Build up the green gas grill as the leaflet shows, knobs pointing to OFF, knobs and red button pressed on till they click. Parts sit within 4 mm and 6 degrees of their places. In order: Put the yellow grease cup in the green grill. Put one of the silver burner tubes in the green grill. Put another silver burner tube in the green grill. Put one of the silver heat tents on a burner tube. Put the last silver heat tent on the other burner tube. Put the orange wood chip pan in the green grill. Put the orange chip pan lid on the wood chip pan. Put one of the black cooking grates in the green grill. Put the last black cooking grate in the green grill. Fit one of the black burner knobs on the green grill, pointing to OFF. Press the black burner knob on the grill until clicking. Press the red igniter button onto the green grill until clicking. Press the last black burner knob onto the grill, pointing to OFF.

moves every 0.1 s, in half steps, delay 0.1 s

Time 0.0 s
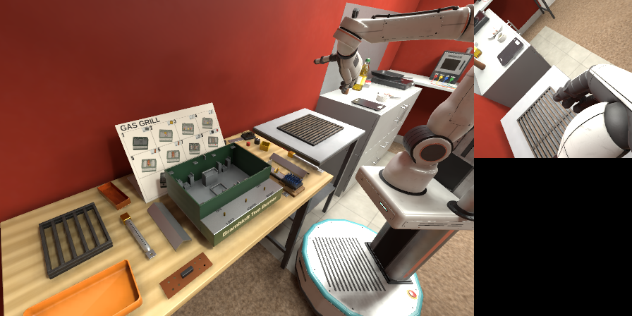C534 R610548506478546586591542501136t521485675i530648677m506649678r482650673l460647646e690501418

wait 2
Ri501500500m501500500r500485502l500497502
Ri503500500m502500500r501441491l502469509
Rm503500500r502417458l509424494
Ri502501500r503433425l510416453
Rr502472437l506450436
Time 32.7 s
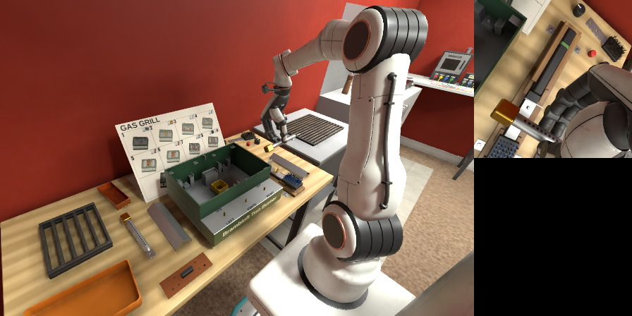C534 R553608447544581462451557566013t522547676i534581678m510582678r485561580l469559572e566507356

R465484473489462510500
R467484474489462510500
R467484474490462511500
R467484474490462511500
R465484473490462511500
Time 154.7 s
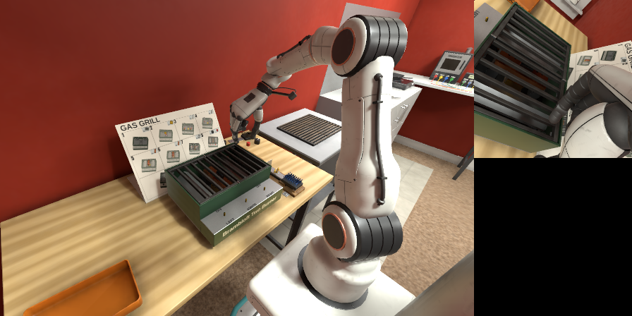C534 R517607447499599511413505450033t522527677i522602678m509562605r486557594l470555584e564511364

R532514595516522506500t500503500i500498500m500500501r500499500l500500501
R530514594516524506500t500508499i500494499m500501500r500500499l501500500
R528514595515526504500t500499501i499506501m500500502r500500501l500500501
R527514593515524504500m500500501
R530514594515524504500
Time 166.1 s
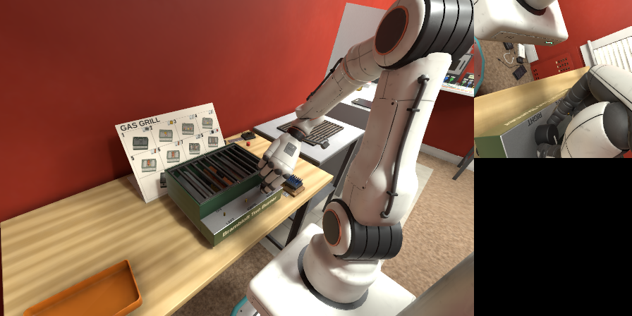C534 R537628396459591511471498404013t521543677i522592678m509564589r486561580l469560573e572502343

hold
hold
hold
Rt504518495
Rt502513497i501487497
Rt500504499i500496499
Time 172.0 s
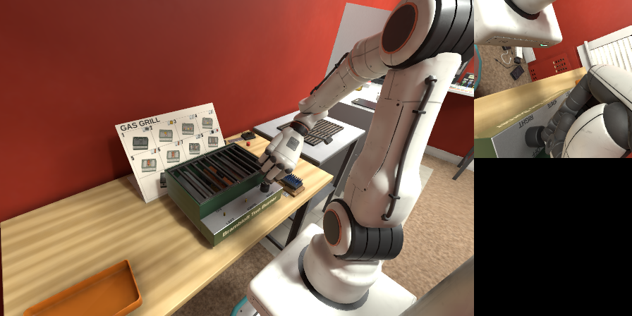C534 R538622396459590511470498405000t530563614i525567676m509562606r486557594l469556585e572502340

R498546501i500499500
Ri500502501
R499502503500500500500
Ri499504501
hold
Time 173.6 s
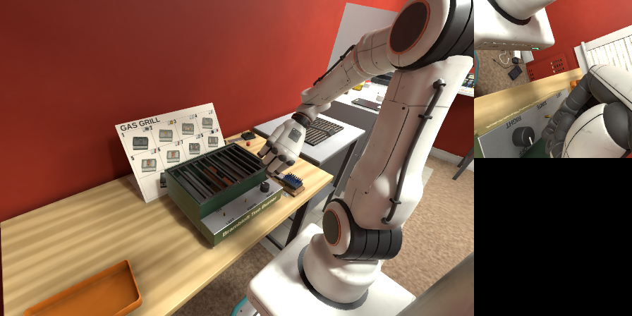C534 R537613396458590511470498405000t530563614i524568677m509562606r486557594l469556585e572501335

R500480500i500497499
R500492500
Ri500498500
Ri500500501
Ri500503501
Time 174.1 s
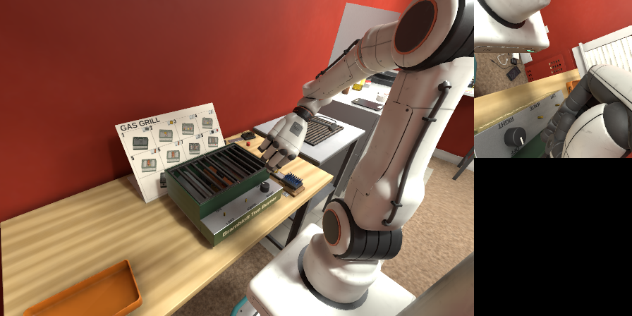C534 R537609396458590511470498405000t530563614i525565676m509562606r486557594l469556585e572501332

Rt500500503i499507502m500500501
Rt499498524i498523506m499501516
Rt496476554i500553507m498520548
Rt493436556i507569501m499551564
Rt494431533i507550497m500579549l501500500
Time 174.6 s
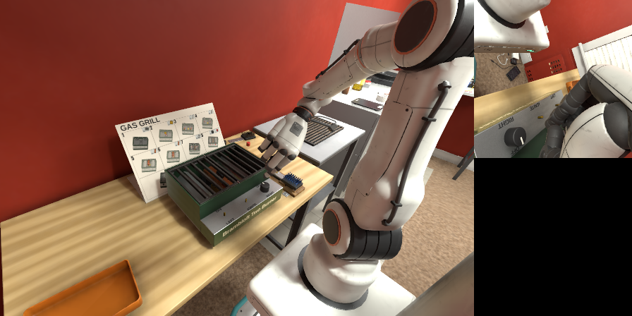C534 R537610396458590511470498405017t527549658i524605683m507572644r486557594l469556585e572501332

Rt497451506i508531494m502557520
Rt499480497m502534502
Rm501513499
hold
hold
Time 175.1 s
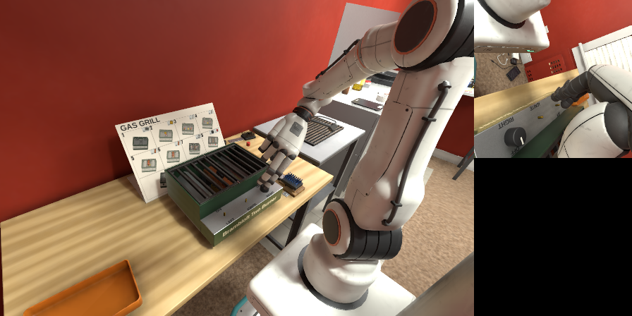C534 R537610396458590511470498404136t522485676i533647678m509648678r486557594l469556585e572501332

R498486505498502501500t499507501i500494500m500493500
R496472515497506499500t500513501i500489500m500488500
R496470538495514498500t500515501i500488500m500488500
R494476561493522499500t500512500i500489500m500488500
R492486577492528497500t500512500i500487500m500488500
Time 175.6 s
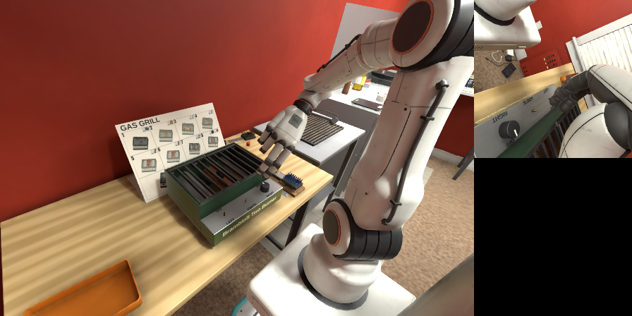C534 R537604402460591511463495407113t522500677i533634678m509636678r486557594l470556585e572501333

R491494582492530497500t500512500i500488500m500488500
R490502585490532498500t500512500i500488500m500488500
R493508588490532498500t500510500i500488500m500488500
R493512588492532497500t500509500i500488500m500488500
R492516586492534497500t500509500i500488500m500488500
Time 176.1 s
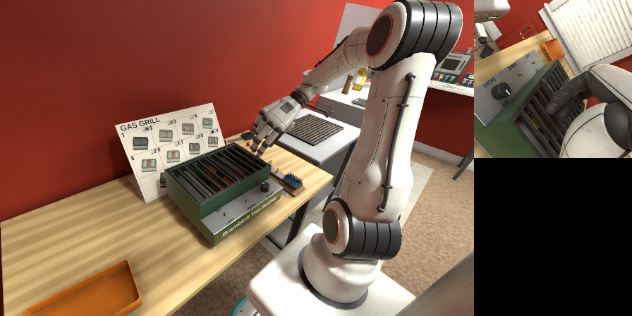C534 R535604425466593512438488422075t522518677i533613678m509615678r486557594l470556585e573505350

R492516586493534499500t500509500i500488500m500488500
R492514586493534499500t500509500i500488500m500488500
R492512586492534497500t500510500i500495500m500490500
R491514587492532497500t500510500i500495500m500495500
R491514587495532498500t500501500
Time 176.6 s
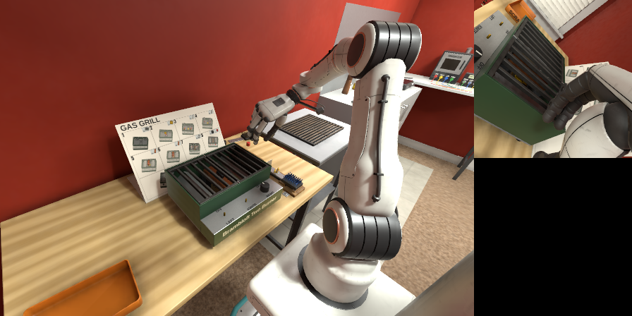C534 R533608449472595512417483447043t522533677i533597678m509597678r486557594l470556585e573512367

R492514586495534498500t500505499i500494499m500495499r500500497l501500497
R492512586492534497500t500500499i500499500m500499500r500500499l501500500
R492514586492532497500t500508498i500498499m500498499r500500499l500500499
R491514588494532496500t500500501i500502500m500501500r500500502l500500501
R492514590494534496500t500501500i500499500m500499500r500500501
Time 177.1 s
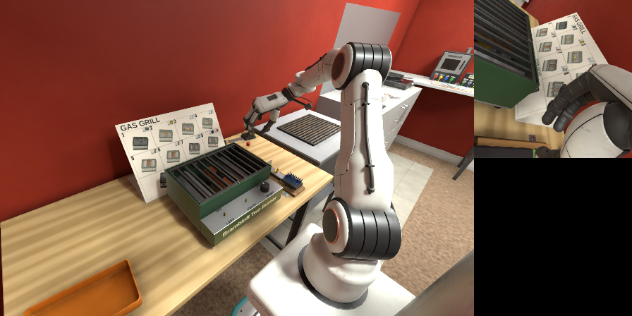C534 R531613473478597509405481475032t522540675i533592677m509593677r486557593l470556584e574522381

R492516590494534496500t500507499i500496500m500496499r500501497l501501497
R492518590494532496500t500500501i500501500m500501500r500500501l501500500
R491524588494532496500t500498501r500500501
R491530584494532496500m500503501
R491540578495532498500l500500501
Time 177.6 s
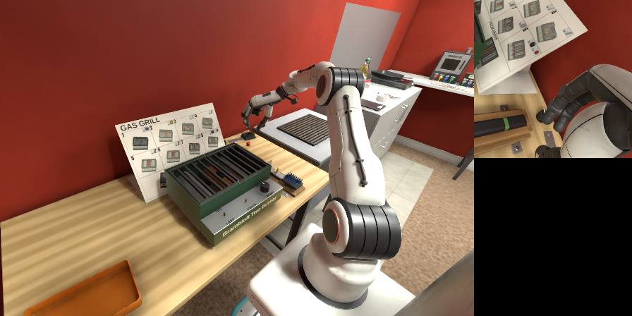C534 R529619498485599505401484507033t521539677i533594678m509594677r486557593l470556584e573538395

R492548571497530499500t500499500
R495558554499522498500
R496560538500516500500
R499552521
R499534507502504499500
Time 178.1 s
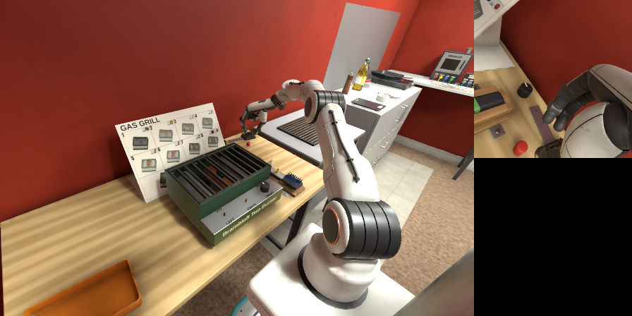C534 R528634513486599502405486528035t521538677i533594678m509595678r486557594l470556585e571556405

R500516500
hold
hold
hold
hold
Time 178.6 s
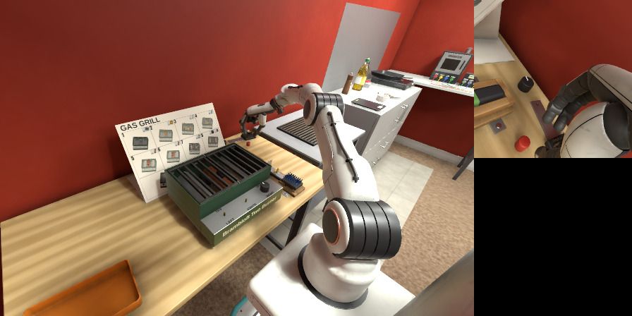C534 R528637513487599503405486528035t521538677i533594678m509595678r486557594l470556585e571558405

hold
R498496496
hold
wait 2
R498512486503500501500
R495526476
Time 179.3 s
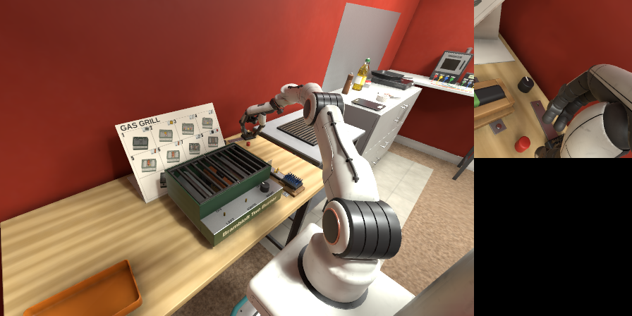C534 R528637513487599503405486529035t521538677i533594678m509595678r486557594l470556585e571558405

R495530476
R497526484
R498528487
R498526492
R500524496
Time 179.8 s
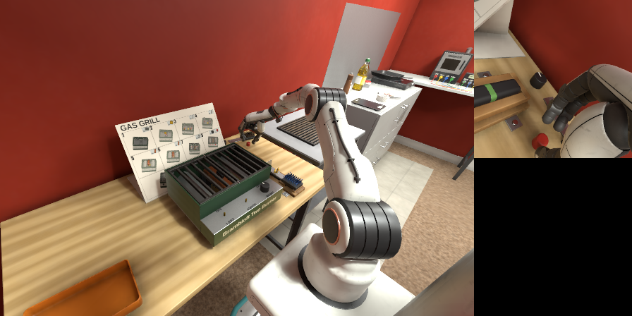C534 R527646509486599504405486528035t521538677i533594678m509595678r486557594l470556585e571554404

R501520497502500499500
R501510497
hold
hold
Rt499501500i500499500m500498500
Rt499504500i500497500m500495500
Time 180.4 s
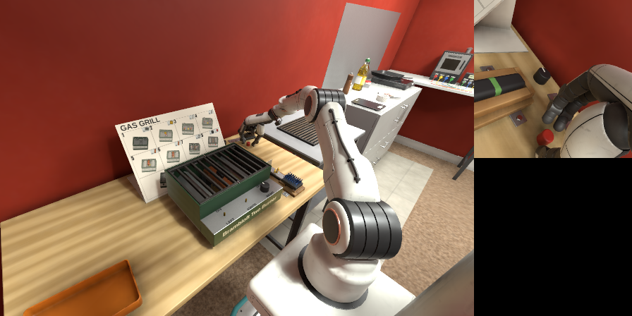C534 R527649509487599505405486528034t522539676i533594678m509595678r486557594l470556585e570554404

hold
Rt499504500i500497500m500495500
Rt499504500i500497500m500495500
Ri500497500m500495500
Rt500504500i500497500m500495500
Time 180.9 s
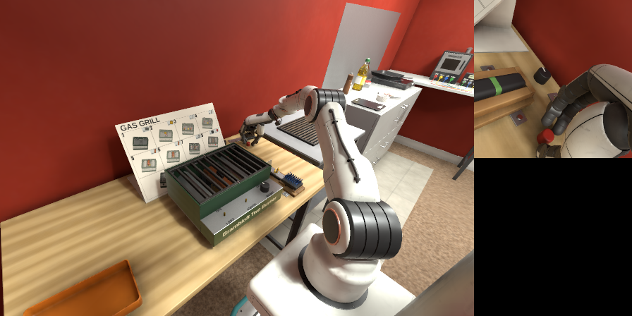C534 R527649509487599505405486528023t522543677i533590678m509587678r486557594l470556585e570555404

Rt500504500i500497500m500495500
Rt500505500i500496500m500495500
Rt500505500m500495500
Rt499500500i500496501m501500500
Rt500500499i500496500m500501499
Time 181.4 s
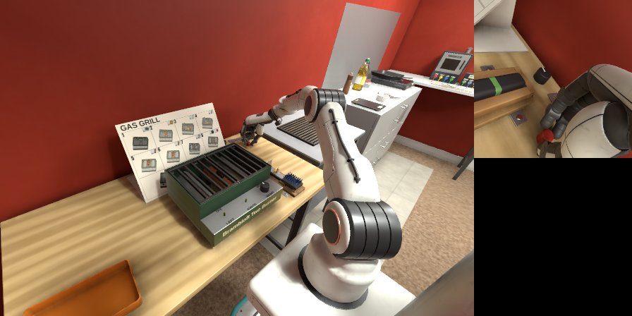C534 R527649509487599505405486528015t522547677i533585678m509580679r486557594l470556585e570555404

Rt500505499i500500499m500497499
Rt501511497i499499498m500494498r500500498l500500498
Rt501517496i499496498m500492497r500500496l501500496
Rt501517495i499493498r500500496l501501496
Rm499492497r500500496l501501496
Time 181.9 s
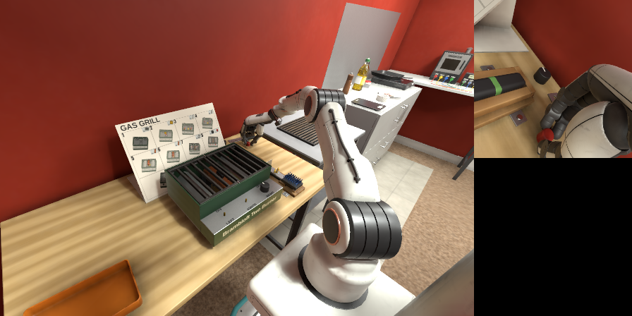C534 R527649509487599505405486528012t522549676i533585677m509580678r486557591l470556582e570555404

Rt501515496r500500496l501501496
Rr500501496
Rr500501496l500501497
Rr499501496l500501497
hold
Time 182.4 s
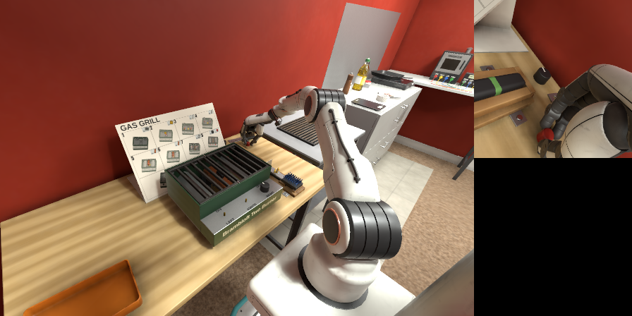C534 R527649509487599505405486528011t522549677i534584678m509580678r486558584l470558576e570555404

Rr499501497l500501497
R500498496
R507478488m500492496r500502498l500501498
R516452477
R520424464500496500500
